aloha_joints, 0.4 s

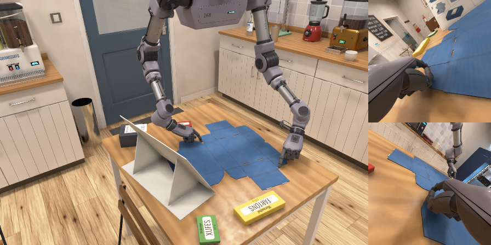R joints -39 9 89 78 -44 -109, 94 -171 -4, 12 19 -97, 51 83 22, 0, tips 32 78 95, 26 105 123, 5 40 64, -11 37 59, -27 36 55. L joints 12 3 50 63 -50 -95, 439 156 -7, 12 -18 -98, -53 82 -22, 0, tips 33 -78 94, 27 -112 121, 5 -40 64, -11 -38 59, -27 -36 55. Torso joints 689. Base. Camera 1130 -672 810, -78 36 -51, 43 90 -4
[0.211, 0.056, 0.866, 1.094, -0.865, -1.658, 0.00, 0.033, -0.078, 0.094, 0.027, -0.112, 0.121, 0.005, -0.040, 0.064, -0.011, -0.038, 0.059, -0.027, -0.036, 0.055, -0.679, 0.150, 1.557, 1.370, -0.775, -1.911, 0.00, 0.032, 0.078, 0.095, 0.026, 0.105, 0.123, 0.005, 0.040, 0.064, -0.011, 0.037, 0.059, -0.027, 0.036, 0.055, 0.689, 0.000, 0.000, 0.000]

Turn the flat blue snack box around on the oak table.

[0.206, 0.062, 0.875, 1.085, -0.870, -1.651, 0.00, 0.032, -0.079, 0.094, 0.027, -0.106, 0.123, 0.005, -0.040, 0.064, -0.011, -0.038, 0.059, -0.027, -0.036, 0.054, -0.679, 0.129, 1.556, 1.329, -0.767, -1.897, 0.00, 0.033, 0.078, 0.095, 0.026, 0.107, 0.122, 0.005, 0.040, 0.064, -0.011, 0.037, 0.059, -0.027, 0.036, 0.055, 0.688, 0.000, 0.000, 0.000]
